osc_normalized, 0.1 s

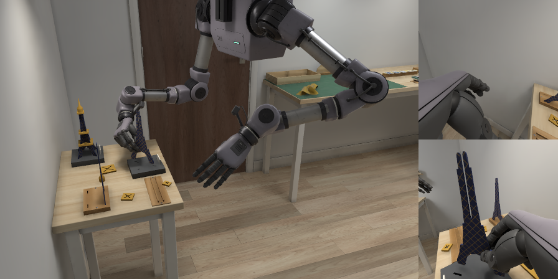R 437 -104 93, -28 61 -74, 80 57 17, 0, tips 15 41 123, 21 53 125, 5 52 125, -12 43 56, -28 40 51. L 348 331 192, 37 -53 -77, -82 -58 1, 96, tips 15 12 123, 26 -105 124, 5 -106 125, -16 -106 122, -40 -102 103. Base. Camera 774 1144 700, -43 -80 -41, -88 47 -1

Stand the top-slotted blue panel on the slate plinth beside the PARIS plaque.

[-0.024, -0.006, -0.003, 0.003, -0.001, 0.017, 1.00, 0.000, 0.000, 0.000, 0.000, 0.000, 0.000, 0.000, 0.000, 0.000, 0.000, 0.000, 0.000, 0.000, 0.000, 0.000, 0.000, 0.000, 0.000, 0.000, 0.000, 0.000, -1.00, 0.000, 0.000, 0.000, 0.000, 0.000, 0.000, 0.000, 0.000, 0.000, 0.000, 0.000, 0.000, 0.000, 0.000, 0.000, 0.000, 0.000, 0.000]
